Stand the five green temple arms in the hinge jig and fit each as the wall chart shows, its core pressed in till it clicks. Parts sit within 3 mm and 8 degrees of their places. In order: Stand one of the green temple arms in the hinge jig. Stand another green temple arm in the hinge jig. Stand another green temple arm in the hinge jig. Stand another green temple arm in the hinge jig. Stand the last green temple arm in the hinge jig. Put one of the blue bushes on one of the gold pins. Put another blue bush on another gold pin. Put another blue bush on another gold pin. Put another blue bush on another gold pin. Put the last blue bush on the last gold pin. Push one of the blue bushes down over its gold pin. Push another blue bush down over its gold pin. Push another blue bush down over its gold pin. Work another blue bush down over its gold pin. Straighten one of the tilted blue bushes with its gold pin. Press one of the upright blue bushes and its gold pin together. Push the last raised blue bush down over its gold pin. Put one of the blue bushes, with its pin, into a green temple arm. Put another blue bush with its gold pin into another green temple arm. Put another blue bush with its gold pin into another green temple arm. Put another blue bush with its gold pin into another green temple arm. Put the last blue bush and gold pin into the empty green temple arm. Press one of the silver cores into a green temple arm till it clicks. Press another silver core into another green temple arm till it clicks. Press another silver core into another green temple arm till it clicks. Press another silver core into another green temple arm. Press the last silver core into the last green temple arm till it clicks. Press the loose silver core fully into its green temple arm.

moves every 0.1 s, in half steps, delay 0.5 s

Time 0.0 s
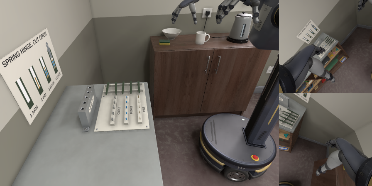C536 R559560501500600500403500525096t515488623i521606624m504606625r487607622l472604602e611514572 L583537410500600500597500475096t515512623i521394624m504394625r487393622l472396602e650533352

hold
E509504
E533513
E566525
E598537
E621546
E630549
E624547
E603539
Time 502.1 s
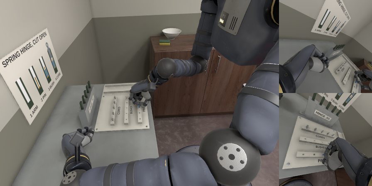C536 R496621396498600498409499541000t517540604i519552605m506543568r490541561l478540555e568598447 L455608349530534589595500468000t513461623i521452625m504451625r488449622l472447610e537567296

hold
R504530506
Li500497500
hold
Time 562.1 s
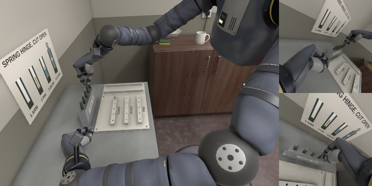C536 R443592400492600501401492514000t514545624i522549625m507544567r490542559l478540554e513566463 L455608349530534589595500468000t513461623i521452625m504451625r488449622l472447610e537567296

Rt508505499i500500501m500499503r500499502l501499502
Rr500499502
Ri500499499
R496504500t507508499i500497499
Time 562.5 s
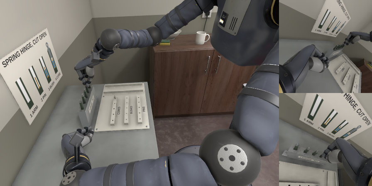C536 R443594400492600501402492517000t508547622i518545623m507545564r490543557l478541552e513567462 L455608349530534589595500468000t513461623i521452625m504451625r488449622l472447610e537567296

R498502498
R502500496m500500499r500501499l500501499
R504498496t508509498m500500498r500501498
R504492496t508508499m500500497l500501499e494492500
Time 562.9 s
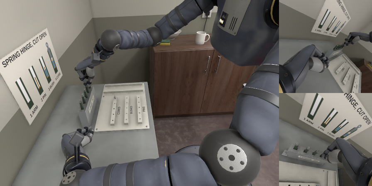C536 R443595400492600501402491517000t509547623i518544623m507544566r490542559l478541553e513567462 L455608349530534589595500468000t513461623i521452625m504451625r488449622l472447610e537567296

R504484496t508507499i501497499m500500498
R504476498t508497501i499506502m500499501r500499502l501499502
R502474498i499506502m500498504r500498505l501498504 Li500498500
R500476500m500498506r500498506l501498505
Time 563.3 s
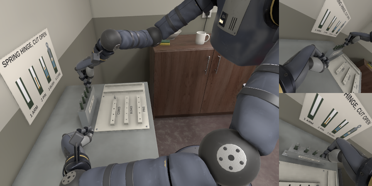C536 R444594399492600501402492517000t508547623i518545624m507545566r490542558l478541553e513567462 L455608349530534589595500468000t513461623i521452625m504451625r488449622l472447610e537567296

R500482502500496500500t507497501m500500502r500500502l500500502
R498490504500494500500t507495501i498507502m500500502r500500502l500500502
R494494506500494500500t507491501i499512502m500500503r500500502l500500502
R494494508500492500500t507488501i499515502m500499504r500499503
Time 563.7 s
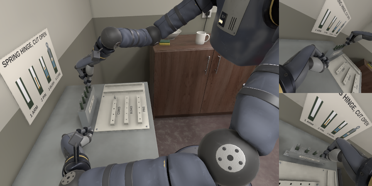C536 R444590398491600501402491517000t508546624i518546624m506544567r490541560l479540554e512565462 L455608349530534589595500468000t513461623i521452625m504451625r488449622l472447610e537567296

R494496508500492500500t506488501i499516502r500500502
R496498506500492500500i499509500m500500501l501500501
R496498506500494500500t501498500
R496500504500496500500
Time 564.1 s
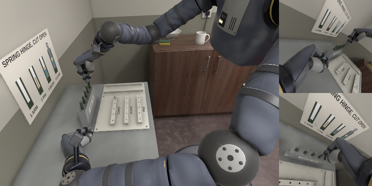C536 R444587399492600501401492513000t508544623i518546624m506544572r490541564l478539558e511564463 L455608349530534589595500468000t513461623i521452625m504451625r488449622l472447610e537567296

R496504502i499499500
R496504500
R498504500
Li500497500
